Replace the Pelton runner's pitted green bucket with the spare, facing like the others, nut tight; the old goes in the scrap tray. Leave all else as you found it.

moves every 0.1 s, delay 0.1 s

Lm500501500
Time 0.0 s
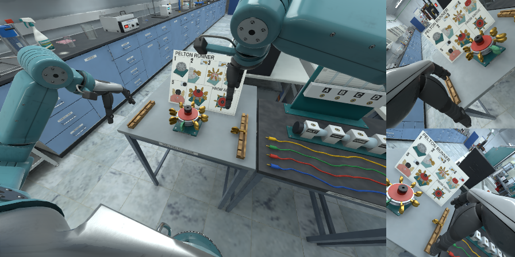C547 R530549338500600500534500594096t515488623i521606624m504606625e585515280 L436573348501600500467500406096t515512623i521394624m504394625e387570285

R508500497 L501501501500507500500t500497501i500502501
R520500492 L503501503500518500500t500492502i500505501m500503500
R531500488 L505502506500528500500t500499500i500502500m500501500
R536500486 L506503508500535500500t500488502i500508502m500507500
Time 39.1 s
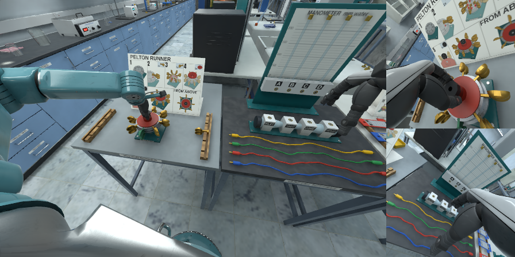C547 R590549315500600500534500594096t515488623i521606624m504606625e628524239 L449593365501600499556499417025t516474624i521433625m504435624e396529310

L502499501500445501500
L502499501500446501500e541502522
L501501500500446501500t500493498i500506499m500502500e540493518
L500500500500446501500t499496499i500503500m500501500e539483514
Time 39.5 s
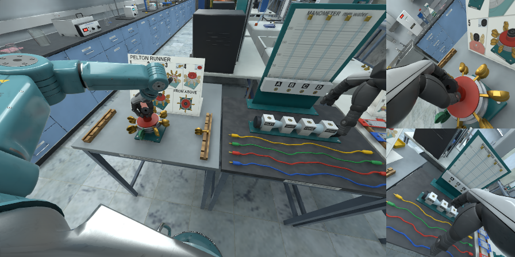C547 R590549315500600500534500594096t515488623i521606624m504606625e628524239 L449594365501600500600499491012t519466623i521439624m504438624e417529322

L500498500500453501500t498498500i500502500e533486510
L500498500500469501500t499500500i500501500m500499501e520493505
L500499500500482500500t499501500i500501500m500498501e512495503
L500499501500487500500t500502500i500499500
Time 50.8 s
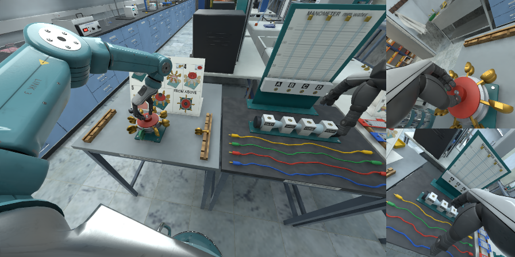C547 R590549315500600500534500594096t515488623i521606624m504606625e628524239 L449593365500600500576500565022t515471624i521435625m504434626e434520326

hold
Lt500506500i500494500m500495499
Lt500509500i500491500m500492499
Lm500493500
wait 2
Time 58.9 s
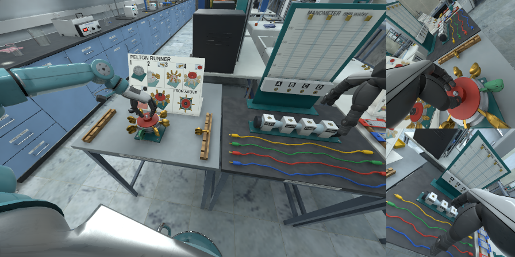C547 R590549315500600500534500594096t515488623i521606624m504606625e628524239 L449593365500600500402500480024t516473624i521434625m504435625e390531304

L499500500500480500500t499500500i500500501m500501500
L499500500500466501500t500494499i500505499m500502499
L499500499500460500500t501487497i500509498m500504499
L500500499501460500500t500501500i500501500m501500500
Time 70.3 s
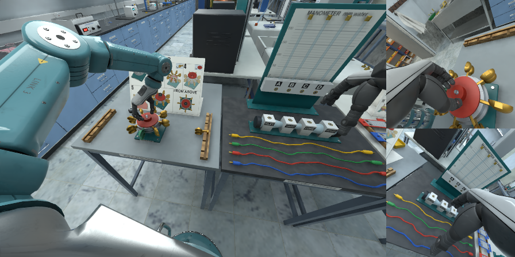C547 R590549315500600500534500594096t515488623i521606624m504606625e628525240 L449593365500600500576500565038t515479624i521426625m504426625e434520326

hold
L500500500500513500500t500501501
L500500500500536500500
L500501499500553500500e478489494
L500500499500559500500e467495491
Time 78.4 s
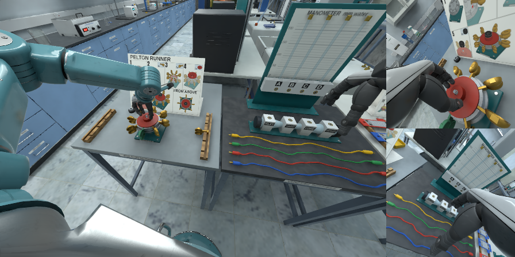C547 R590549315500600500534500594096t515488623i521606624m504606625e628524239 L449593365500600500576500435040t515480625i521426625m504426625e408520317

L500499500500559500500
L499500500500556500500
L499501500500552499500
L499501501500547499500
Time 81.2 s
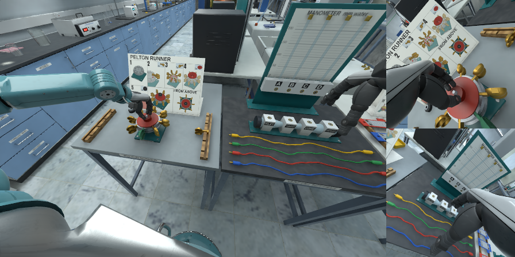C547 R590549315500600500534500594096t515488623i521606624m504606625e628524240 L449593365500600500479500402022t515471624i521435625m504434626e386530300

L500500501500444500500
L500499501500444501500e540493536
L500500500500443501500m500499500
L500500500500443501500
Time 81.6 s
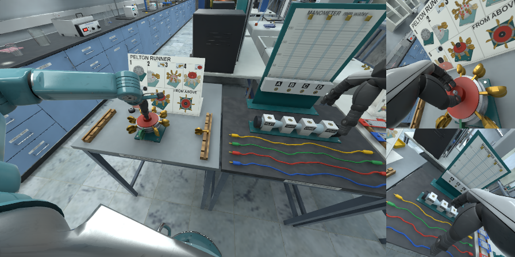C547 R590549315500600500534500594096t515488623i521606624m504606625e628524240 L449593365501600500546499411021t515471624i521435625m504435625e396529310

L500501499500443501500e543501526
L501500499499444501500
L501500499499444501500e541495518
L501501499499444501500e540488514
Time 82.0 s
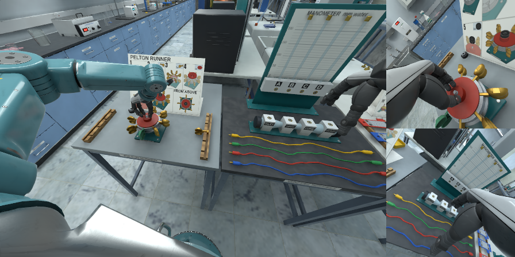C547 R590549315500600500534500594096t515488623i521606624m504606625e628525239 L449593366501600501596500473022t515471624i521435625m504434625e413529321

L500498500500454501500e531487509
L500498500500470500500
L500500500500481500500e511499503
L500501500500484500500
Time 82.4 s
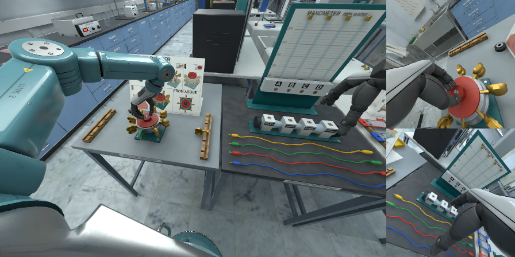C547 R590549315500600500534500594096t515488623i521606624m504606625e628525240 L449593365500600500592500539022t515471624i521435625m504434625e427526325

L500500501500485500500e509497502
L500500500500485500500
L501500499499485500500e514489501
L500500499500488500500e518480501
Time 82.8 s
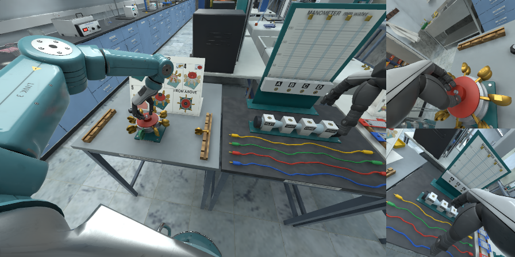C547 R590549315500600500534500594096t515488623i521606624m504606625e628524240 L449593365500600500581500559022t515471624i521435625m504434625e431524326

L500496501501493500500
L499496501
L499498500
hold
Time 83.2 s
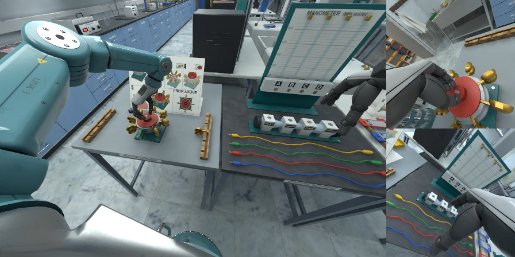C547 R590549315500600500534500594096t515488623i521606624m504606625e628525240 L449592365500600500575500566022t515471624i521435625m504434625e433520326

hold
hold
L500502500
L500503500
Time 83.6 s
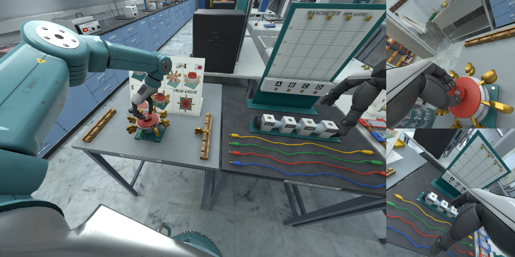C547 R590549315500600500534500594096t515488623i521606624m504606625e628524240 L449592365500600500575500566022t515471624i521435625m504434625e433520326

hold
L500501500
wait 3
Lt500506500i500494500m500494500
Lt500509500i500492500m500492500
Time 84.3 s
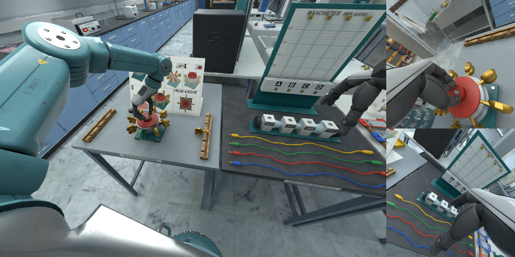C547 R590549315500600500534500594096t515488623i521606624m504606625e628524239 L449593365500600500575500566024t515473624i521433625m504433625e433520326

Li500493500
hold
hold
hold
L500500500500513500500i500499500m500499500
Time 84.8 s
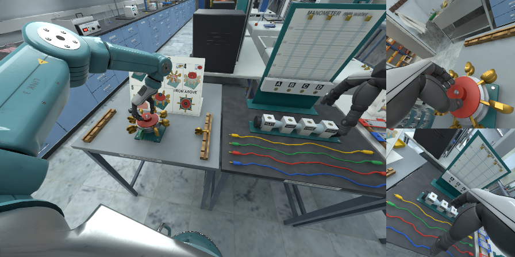C547 R590549315500600500534500594096t515488623i521606624m504606625e628524239 L449593365500600500575500566039t515480624i521427625m504426625e433520326

L500500500500536500500
L500500500500554500500
L500501500500559500500e468493491
L500501500499560500500e459504489
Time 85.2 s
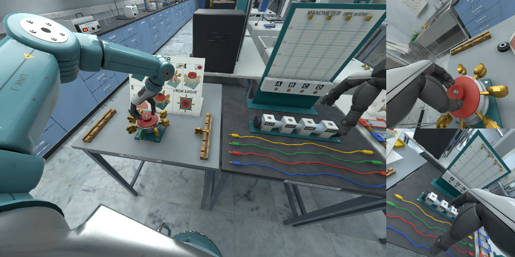C547 R590549315500600500534500594096t515488623i521606624m504606625e628525239 L449593365500600500596500527040t515480624i521426626m504425625e429516324

L500501500499560499500e452510485
L501501500500560499500e448514480
L501499500501559499500
Re500501500 L500500500500559499500e447520469
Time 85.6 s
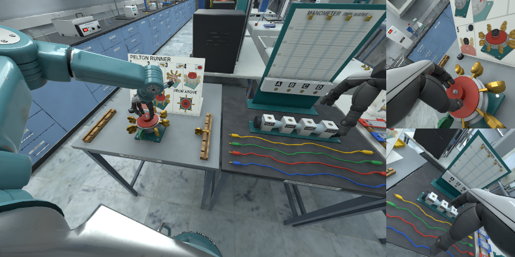C547 R590549315500600500534500594096t515488623i521606624m504606625e628524239 L449593365500600499582499443040t515480624i521426626m504425625e410519318

L499500500500560500500
L498501500500558500500
L499500500500554499500
L500500500500550499500
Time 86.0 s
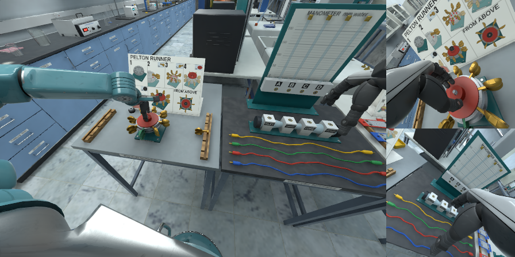C547 R590549315500600500534500594096t515488623i521606624m504606625e628525240 L450593365499600499511500401040t515480624i521426626m504425625e391527305

L500501501500544499500
L499501501500540499500
L499500501499538499500
L499500501500537499500
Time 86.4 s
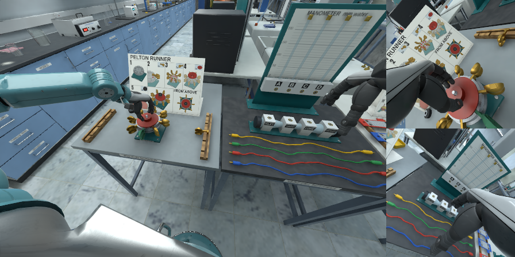C547 R590549315500600500534500594096t515488623i521606624m504606625e628525240 L449593365499600500448499415040t515480624i521426626m504425625e384530297

L499500501500537500500
L500500501500537500500t500499500i500502500m500501500
L501499501500534499500t500495500i500505500m500505500
L501500500500529499500i500505500
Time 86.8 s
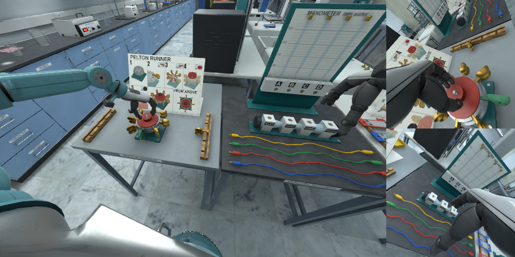C547 R590549315500600500534500594096t515488623i521606624m504606625e628525240 L449593365499600500412499453039t515480624i521426626m504426625e386530300

L501500500500519500500t500496500i500506500m500505500
L501500500500508500500t500497500i500505500m500505500
Lt500497500m500504500
Lt500499500i500501500m500500501
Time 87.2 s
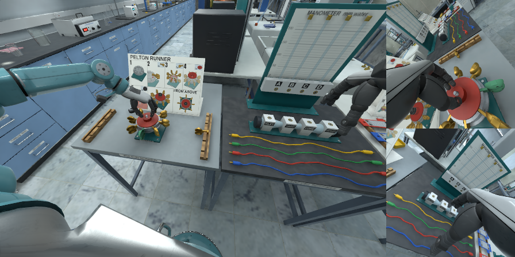C547 R590549315500600500534500594096t515488623i521606624m504606625e628525240 L450593365500600500402500480026t515475624i521434626m504433625e389531304

Lt500496499i500504499m500501500
L499500500500495500500t500498500i500501500
L499500500500480501500t500496499i500503499m500503499
L499500499500466501500t500502500i500498500m500501500
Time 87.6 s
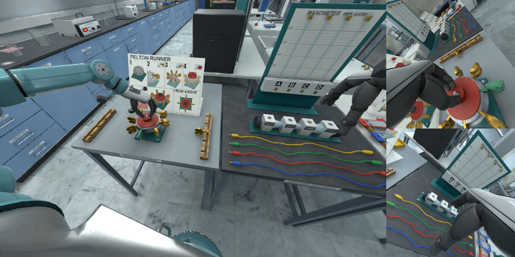C547 R590549315500600500534500594096t515488623i521606624m504606625e628525239 L449593365499600500405499468021t516471624i521436625m504435625e388531302

L500500499500460500500t500500501
L501500500500460500500
L501500500500461500500
L500500500501459500500
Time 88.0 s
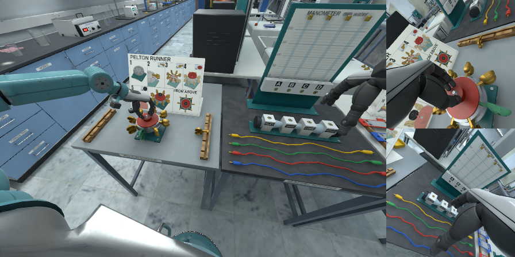C547 R590549315500600500534500594096t515488623i521606624m504606625e628525240 L449593365499600499432499427022t515472625i521435625m504434626e384531297

L499500500501457500500
L500499501501454500500
L500499501501450500500
L500499501501445500500m500502499
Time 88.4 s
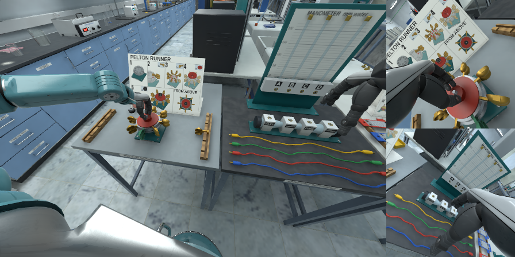C547 R590549315500600500534500594096t515488623i521606624m504606625e628525240 L449593365500600500488500401022t516471625i521435625m504434626e386530299

L500500500500443500500
L500500500500443501500e542493536
Re500498499 L500500500500444501500
L500500501500444501500m500499500
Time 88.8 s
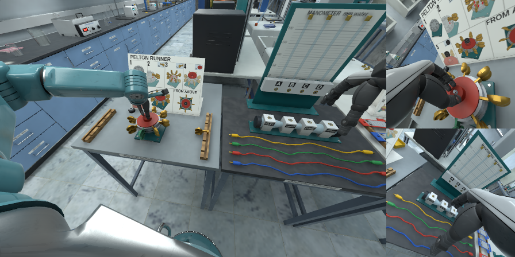C547 R590549315500600500534500594096t515488623i521606624m504606625e628525240 L449593365501600501563500423022t516471625i521435625m504435625e398528312

L500500500499443501500
L501501499498443501500e541502520
L501501499499444500500e540491516
L501499500500448501500e536486511
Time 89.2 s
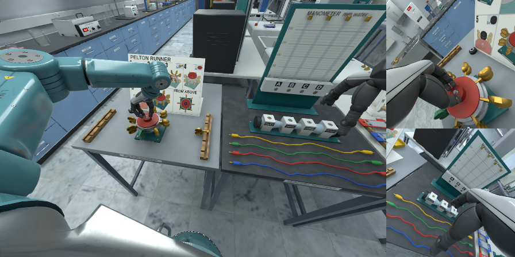C547 R590549315500600500534500594096t515488623i521606624m504606625e628524239 L449593365501600500600499493022t516471625i521435625m504434625e416529322

L500498500500462501500e526490507
L500499500500476500500
L500500500500483500500
L500501500500485500500
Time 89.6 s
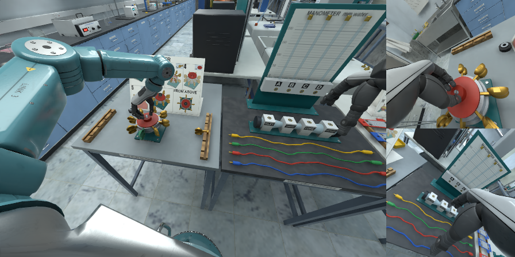C547 R590549315500600500534500594096t515488623i521606624m504606625e628525240 L449593365500600500591500542022t516471625i521435625m504434625e426525325

L500500500500485500500e508499502
L501501499500485500500e510492501
L501500499500486500500e517481501
L500498500500491500500e515481500
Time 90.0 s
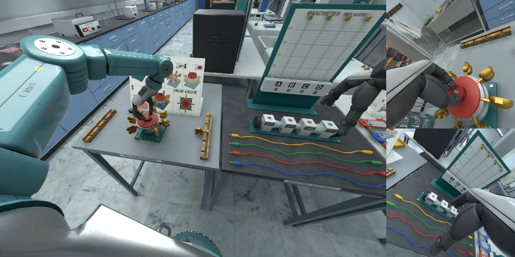C547 R590549315500600500534500594096t515488623i521606624m504606625e628525239 L450594365500600500578500563022t516471625i521435625m504434625e432523326

L499495502
L499497500500499500500
hold
L500500500
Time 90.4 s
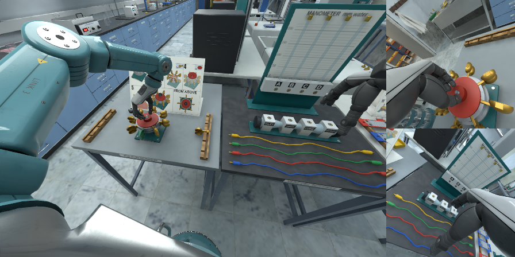C547 R590549315500600500534500594096t515488623i521606624m504606625e628525240 L449592365500600500575500566022t516471625i521435625m504434625e434520326

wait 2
L500502500
L500503500
hold
L500501500
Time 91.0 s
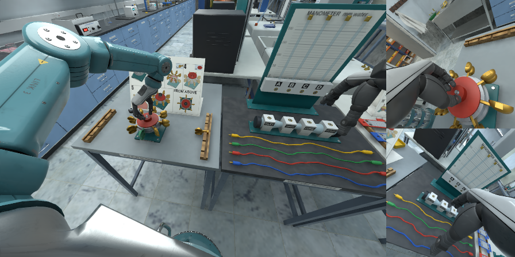C547 R590549315500600500534500594096t515488623i521606624m504606625e628525240 L449593365500600500575500566022t516471625i521435625m504434625e433520326

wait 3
Lt500506499i500495500m500495500
Lt500509499i500492500m500492500
hold
Lt500504500
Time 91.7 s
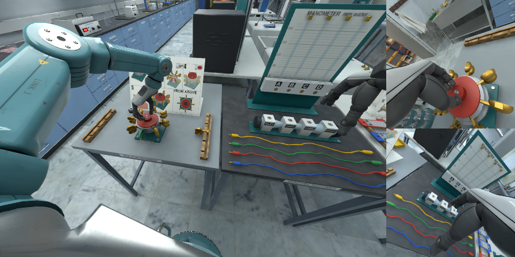C547 R590549315500600500534500594096t515488623i521606624m504606625e628525240 L449593365500600500575500566031t515476624i521430625m504430625e433520326

hold
hold
L500500500500513500500t500501500i500499500m500499500
L500500500500536500500
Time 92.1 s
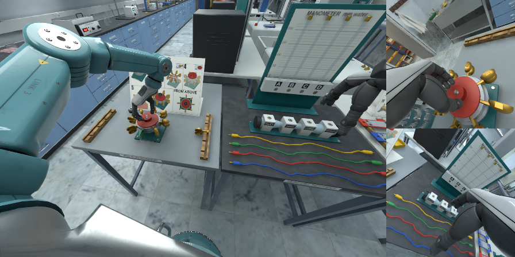C547 R590549315500600500534500594096t515488623i521606624m504606625e628525239 L449593365500600500576500565039t515480624i521427625m504426625e433520326

L500500500500554500500
L500500499500559500500e468493491
L500501500499560500500e458502488
L500501500500560499500e452510485
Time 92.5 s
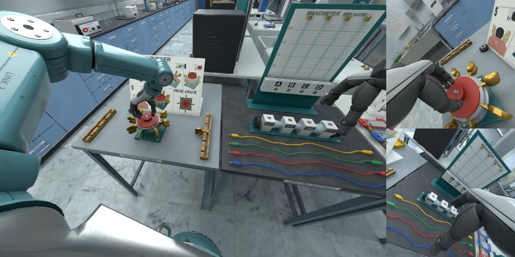C547 R590549315500600500534500594096t515488623i521606624m504606625e628525240 L449593365500600500600500495040t515481624i521426625m504425625e425516323

L500501500500560499500e448514481
L500500500500559499500e448516476
Re500500500 L500500500500559500500e448521469
L500500500500560500500
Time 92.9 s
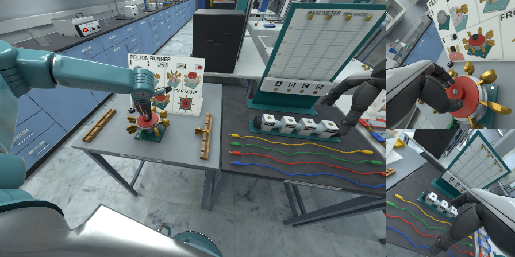C547 R590549315500600500534500594096t515488623i521606624m504606625e628525239 L450593365500600499560499420040t515481624i521426625m504425625e405521315

L499501500500558499500
L499500500500554499500
L500500501500550499500
L500500501500544499500
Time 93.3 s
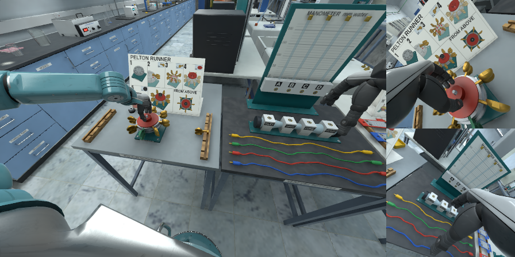C547 R590549315500600500534500594096t515488623i521606624m504606625e628525240 L450593365499600500483499401040t515481624i521426625m504425625e388528302

L499500501500540499500
L499500501499538499500
L499501501499537499500
L499500501500537499500
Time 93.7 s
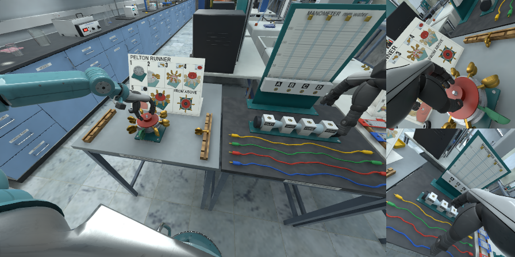C547 R590549315500600500534500594096t515488623i521606624m504606625e628525240 L449593365499600499432499427040t515481624i521426625m504425625e384530297

L500500501501537500500t500499500m500501500
L501500500500534500500t500495500i500504500m500504500
L501500500500529499500
L500500500500519499500i500504500m500504500
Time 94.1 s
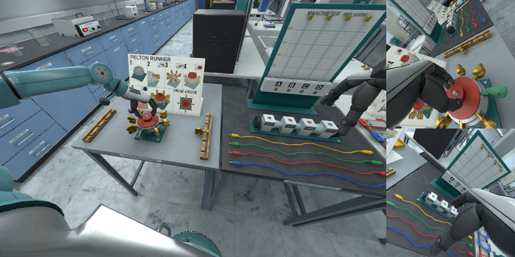C547 R590549315500600500534500594096t515488623i521606624m504606625e628525239 L449593365500600500405500468035t515478624i521428625m504428625e387531301

L500500500t500497500i500504500m500504500
Lt500497500i500504500m500504500
Lt500497500i500504500m500504500
Lt500501500i500499500m500499500
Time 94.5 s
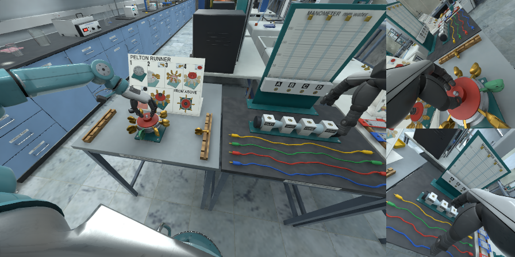C547 R590549315500600500534500594096t515488623i521606624m504606625e628525240 L449593365500600500402500479025t516474624i521434625m504434625e389531304

Lt500496500i500502500m500501500
L500500500500495500500t500498500i500501500
L499500500500480501500t500496500i500503500
L499501500500466501500t499501500i500499500
L500500499500460500500t500497500i500502500m500501500
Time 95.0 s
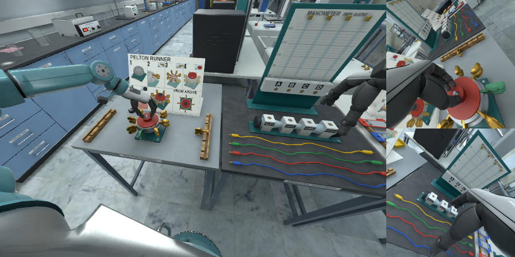C547 R590549315500600500534500594096t515488623i521606624m504606625e628525239 L449594365499600500405499468022t516471624i521435625m504434625e388531302

L501499499500460500500t500501500i500500501
L501499500501461500500
L500500500501460500500i500499500
L499500500500458500500
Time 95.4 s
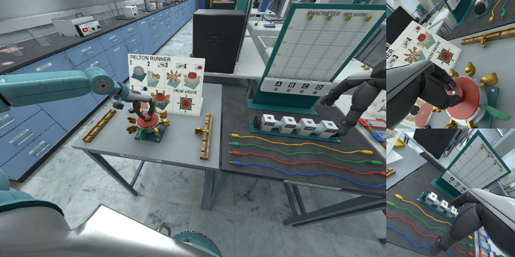C547 R590549315500600500534500594096t515488623i521606624m504606625e628525239 L449593365499600500437499422022t515471624i521435626m504434625e384531297

L500500501501456499500
L500499502501451500500
L500499501500446500500
L501499501501444500500e536493535
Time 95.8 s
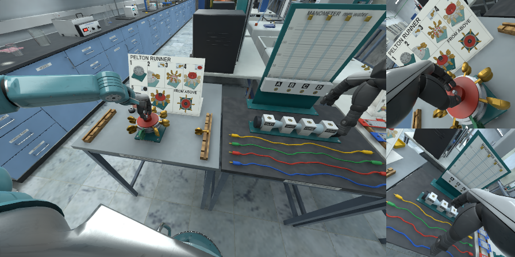C547 R590549315500600500534500594096t515488623i521606624m504606625e628525240 L449593365500600500506500400022t515472624i521434625m504435625e390530305

L500500501501443501500
L500500501500443501500
L500501500499444500500e544500529
L501500499499444500500
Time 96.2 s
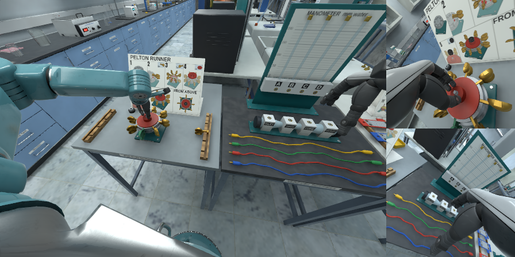C547 R590549315500600500534500594096t515488623i521606624m504606625e628525240 L449593366501600501570500428022t515472624i521434625m504435625e403529315

L501500499499443501500e541500520
L501500499499443501500e541490516
L500500500500447501500e537487512
L500499500500461500500e525490507
